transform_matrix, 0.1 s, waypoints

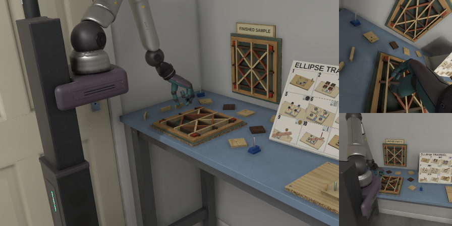R 460 50 961, -5 2 -100, 93 -37 -6, 20, tips 14 30 124, 24 64 126, 7 64 125, -9 40 66, -22 39 60. Base. Camera -475 -1225 1508, 53 78 -35, 81 -59 -8
matrix: 0.367 0.929 -0.054 0.460 0.930 -0.367 0.017 0.050 -0.004 -0.056 -0.998 0.961; gripper: 0.020; thumb: 0.014 0.030 0.124; index: 0.024 0.064 0.126; middle: 0.007 0.064 0.125; ring: -0.009 0.040 0.066; little: -0.022 0.039 0.060
base: 0.000 0.000 0.000

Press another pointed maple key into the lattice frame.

matrix: 0.012 0.999 -0.030 0.502 1.000 -0.012 0.005 0.081 0.005 -0.030 -1.000 0.962; gripper: 0.021; thumb: 0.015 0.029 0.124; index: 0.024 0.065 0.126; middle: 0.007 0.065 0.125; little: -0.021 0.039 0.060
base: 0.000 0.000 0.001
